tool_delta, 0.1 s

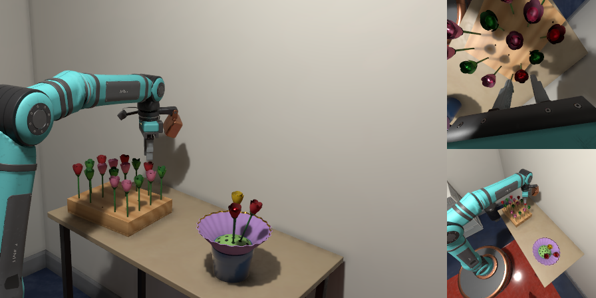R -219 536 1492, 0 100 0, -31 0 95, 37. Base. Camera 735, 2 32 95, 100 -6 0

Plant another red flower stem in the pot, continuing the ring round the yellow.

R499499528500500500499 B500500500
